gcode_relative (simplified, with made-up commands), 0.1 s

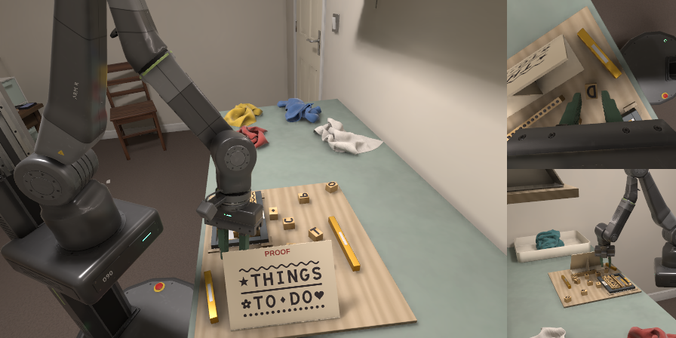R 449 40 60, 0 -26 -97, -100 -1 0, 33. Base. Camera 681 -294 519, -38 76 -53, 92 39 -9

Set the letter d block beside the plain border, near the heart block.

G91 G1 X0.0 Y-0.5 Z-2.2
